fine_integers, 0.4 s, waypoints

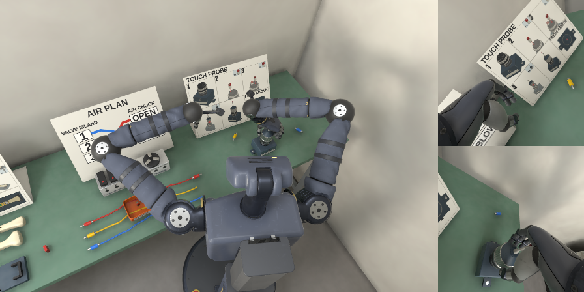R 458 -166 125, -1 0 -100, 5 -100 0, 57, tips 15 11 125, 21 83 126, 4 83 125, -13 83 122, -28 85 109. L 485 150 192, 0 0 -100, -100 2 0, 23, tips 15 -28 124, 23 -65 126, 6 -66 126, -10 -41 66, -21 -39 60. Base. Camera -262 183 1170, 53 -10 -84, -10 -99 5
45846,-16556,12503,-31387,-781,123,5669,1500,1102,12470,2087,8264,12571,370,8277,12549,-1277,8309,12177,-2804,8473,10905,48501,15043,19177,22039,-22386,55,2288,1457,-2773,12430,2341,-6526,12585,609,-6597,12577,-965,-4051,6581,-2148,-3923,5959,0,0,0

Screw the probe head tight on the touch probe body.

45779,-16629,12573,-28252,-13669,54,5655,1504,1066,12469,2086,8238,12570,375,8307,12555,-1276,8328,12178,-2800,8466,10905,48502,15018,19174,22046,-22388,50,2242,1459,-2729,12429,2337,-6521,12586,611,-6604,12574,-965,-4050,6591,-2131,-3933,5959,0,2,-2
